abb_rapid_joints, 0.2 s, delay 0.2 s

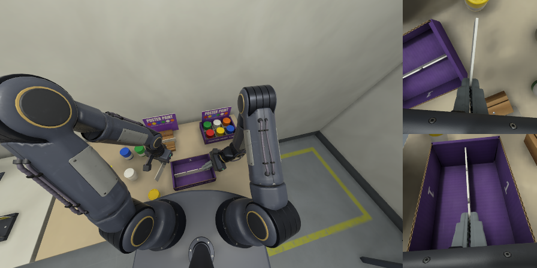R joints -17 63 -26 119 80 52 2, 323 -26 51, -17 73 -66, 98 22 0, 2. L joints -21 25 -17 133 -28 28 12, 322 184 143, 0 0 -100, 32 95 0, 2. Torso joints 585. Base. Head -1 55. Camera 44 -1 788, 57 -1 -82, -2 -100 0
T_ROB_R: MoveAbsJ [-16.7,62.8,-26.2,119.4,79.9,52.0,1.6], vmax, fine, tool0;
T_ROB_R: g_MoveTo 2.2;
T_ROB_L: MoveAbsJ [-21.0,24.8,-17.0,132.5,-28.2,28.2,12.2], vmax, fine, tool0;
T_ROB_L: g_MoveTo 2.0;
Set_torso [585.0];
Set_base [0.0,0.0,0.0];
Set_head [-1.4,55.1];

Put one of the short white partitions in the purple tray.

T_ROB_R: MoveAbsJ [-16.6,62.9,-26.2,119.4,80.1,51.9,1.6], vmax, fine, tool0;
T_ROB_R: g_MoveTo 0.0;
T_ROB_L: MoveAbsJ [-38.3,36.0,-19.7,129.7,-17.5,24.6,45.1], vmax, fine, tool0;
T_ROB_L: g_MoveTo 0.0;
Set_base [0.1,0.0,0.0];
